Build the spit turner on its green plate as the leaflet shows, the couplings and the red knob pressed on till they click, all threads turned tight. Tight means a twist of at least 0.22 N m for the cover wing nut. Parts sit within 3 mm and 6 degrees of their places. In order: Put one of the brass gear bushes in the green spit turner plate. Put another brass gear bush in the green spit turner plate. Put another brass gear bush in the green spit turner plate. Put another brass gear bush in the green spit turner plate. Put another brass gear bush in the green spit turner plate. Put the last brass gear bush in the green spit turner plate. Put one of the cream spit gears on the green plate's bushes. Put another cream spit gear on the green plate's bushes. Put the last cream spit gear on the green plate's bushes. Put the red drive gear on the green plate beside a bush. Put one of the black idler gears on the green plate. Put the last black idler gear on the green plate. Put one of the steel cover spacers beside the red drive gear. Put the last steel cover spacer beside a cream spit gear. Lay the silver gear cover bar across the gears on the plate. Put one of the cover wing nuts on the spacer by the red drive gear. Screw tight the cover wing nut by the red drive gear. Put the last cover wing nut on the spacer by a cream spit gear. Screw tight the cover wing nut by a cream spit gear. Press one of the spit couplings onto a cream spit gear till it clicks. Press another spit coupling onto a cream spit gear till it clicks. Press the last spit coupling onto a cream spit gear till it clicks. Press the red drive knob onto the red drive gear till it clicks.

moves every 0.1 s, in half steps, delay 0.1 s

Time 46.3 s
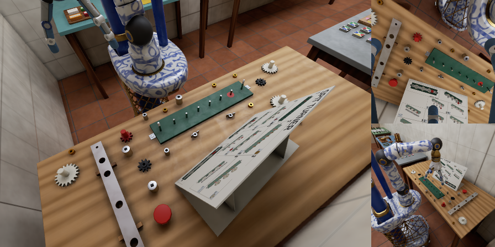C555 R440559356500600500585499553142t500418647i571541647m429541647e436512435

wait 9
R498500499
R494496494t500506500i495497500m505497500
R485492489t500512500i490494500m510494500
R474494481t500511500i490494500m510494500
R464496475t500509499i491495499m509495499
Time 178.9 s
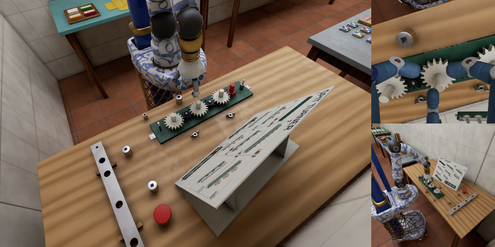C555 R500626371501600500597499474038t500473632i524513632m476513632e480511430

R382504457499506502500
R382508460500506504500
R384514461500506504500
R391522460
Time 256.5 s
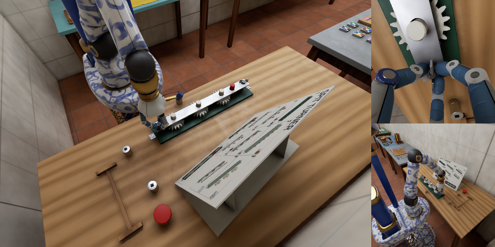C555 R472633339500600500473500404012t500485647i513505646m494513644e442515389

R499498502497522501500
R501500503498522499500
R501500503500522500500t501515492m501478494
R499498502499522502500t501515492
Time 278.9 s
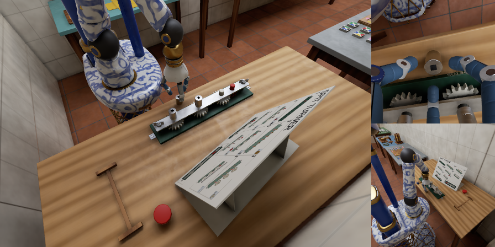C555 R489634377500600500598500480049t500468647i528517647m472516646e439512399

Rt500503500i497498500m502499500
R500508500t500505500i495497500m504498500
R500518500t500505500
R501528498t500505500i495497500m504498500
R500532500t500505500i495497500m504498500
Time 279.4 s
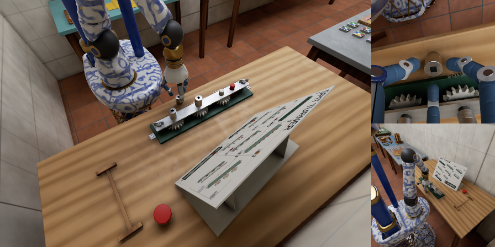C555 R489636377500600500598500480041t500472647i524514647m475515646e440513398

R500524500t500505500i495497500m504498500
R500514500t500505500i495497500m504498500
R500506500t500505500i495497500m504498500
Rt500505500i495497500m504497500
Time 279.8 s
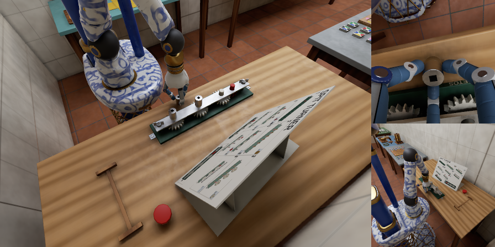C555 R490641376500600500598500480030t500478647i519511647m479513646e445514396

Rt500500499i499499500
Rt500499499m504497500
Rt500505498i495496497m503498498
Rt500509498i490494496m506497497
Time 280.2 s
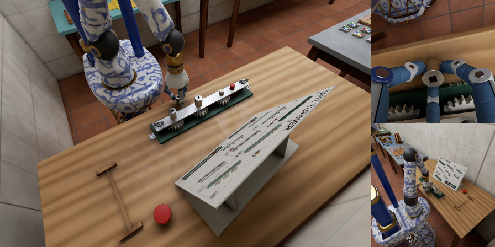C555 R490641376500600500598500480026t500478647i517510647m482510647e445514396

R498490499t500509497i490494495
R500474500m507496497
R502456501500498500500t500507497
R507440500500494500500
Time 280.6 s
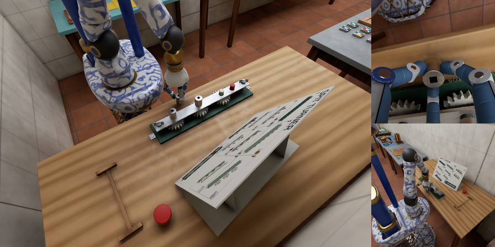C555 R490638376500600500598500480023t500481647i516510647m482510646e443513397

R522426499500492500500t500508497i490492495m508496496
R539418500500492500500i489492495m510495496
R564430500500490500500t500509496i488491494m511495495
R585446501500488500500
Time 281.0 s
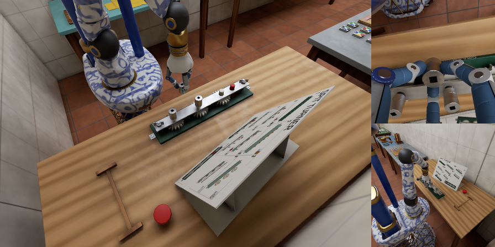C555 R496622376500600500599500486023t500481647i516510647m483510646e435511401

R601470501502488501500
R607488499500488500500e581524484
R602500499500488500500
R596506502501490498500
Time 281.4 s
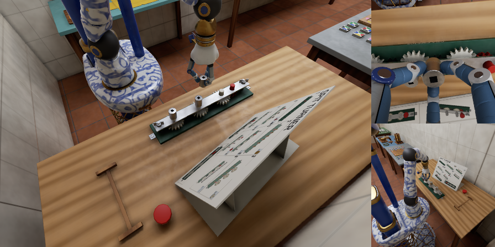C555 R517616376499600500600501495023t500481646i516510647m483510646e447515398

R579514499499492497500
R558520499499494497500
R534522501
R514520499
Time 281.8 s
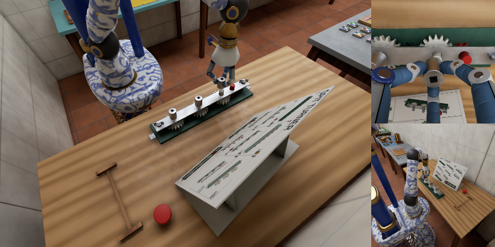C555 R533619376499600500600501500023t500481646i516510647m483510646e462521395

R503512499
hold
hold
R498500499t500512495i485489491m513493493
R498502499501496498500t500519490i476484483m523488486
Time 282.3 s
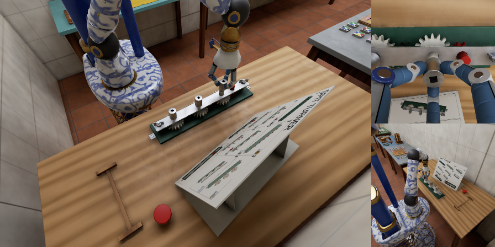C555 R534621376500600500600500500023t500481646i516510647m483510646e464523394

R498504499503496499500t500525486i469480476m529484480
R498506499t500525486
R501508498502498501500
R500510500
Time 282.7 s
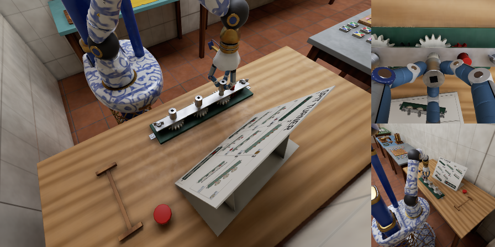C555 R534622375500600501600500502021t500482646i516509647m484509645e464523394

R500510500500500500500
R500510500
R500510500
R498510499
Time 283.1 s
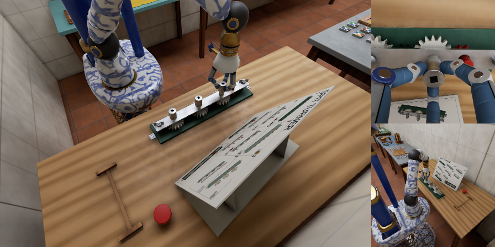C555 R534625375500600502600500503021t500482646i516510647m484509645e465523393

R498512499
R500514500
R500512500
R500516500
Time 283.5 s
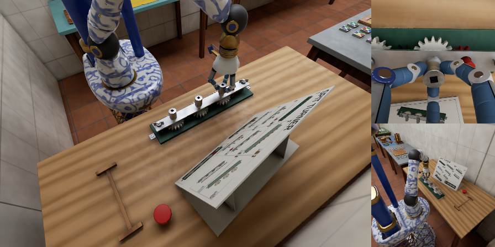C555 R534626375500600502600500503021t500482646i516509647m484509645e466524393

R500520500
R498522499
R498520499
R498522499i468482477m527484481
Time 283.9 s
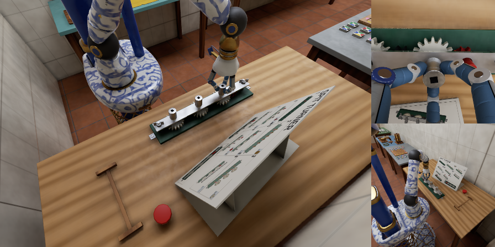C555 R534628375500600502600500503021t500482646i516509646m484509645e466524393

R500526500
R500526500
hold
hold
R498514499t500513494i483490491m515491492
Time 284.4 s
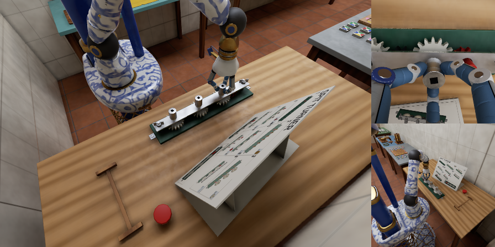C555 R534628375501600502600499503020t500482646i516510646m484509645e466524393

R498504499t500500501i499500500m501500500
R500502500t500499500i501500500m499500500
Rt500499500i501500500m499500500
Rt500498499i501500500m499500500
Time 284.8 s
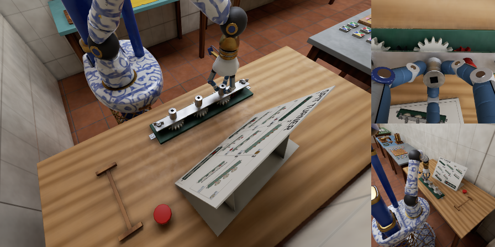C555 R534628375500600502600500503025t500480646i518511647m482510645e466524393

R498498499i501501500m499501500
R498482499t500491500i509505500m492505501
R497466498t500485500i515508499m486509500
R486450488t500482501i517509500m483510501
